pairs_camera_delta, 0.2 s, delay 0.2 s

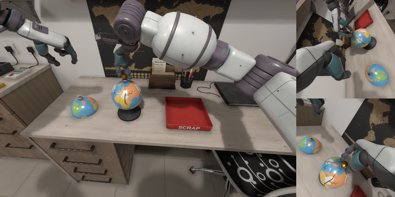R -112 -114 573, 1 78 62, -37 -58 73, 2, tips 2 41 154, 42 72 155, 9 54 88. L -361 -161 526, -16 45 88, -93 23 -28, 26, tips 21 -26 153, 22 -90 154, 9 -54 93. Base. Camera 526, 0 -78 -63

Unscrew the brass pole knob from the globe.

R: position x=+0 y=+0 z=-1 grip=+12 thumb thumb_x=+21 thumb_y=-7 thumb_z=-1 index index_x=-19 index_y=+7 index_z=+0 middle middle_x=+0 middle_y=+0 middle_z=+0 | L: position x=+0 y=+0 z=-1 grip=+1 thumb thumb_x=+0 thumb_y=+0 thumb_z=+0 index index_x=+0 index_y=+0 index_z=+0 middle middle_x=+0 middle_y=+0 middle_z=+0 | base forward=+0 left=+0 turn_left=+0.0
